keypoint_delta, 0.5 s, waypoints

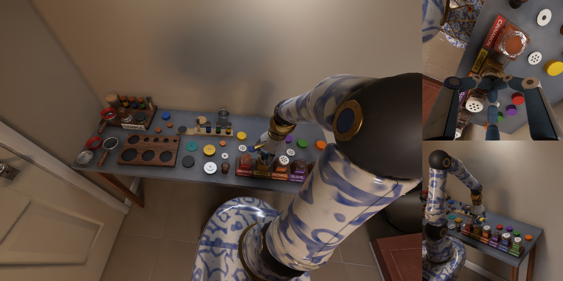R 218 594 345, 0 100 0, 11 0 99, 3, tips 0 -10 132, 7 5 132, -9 5 132. Base. Camera 1518, 0 81 58, 100 0 0

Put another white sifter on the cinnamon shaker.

R454503574522501461479501539t500480500i519511500m482510500 B500500500
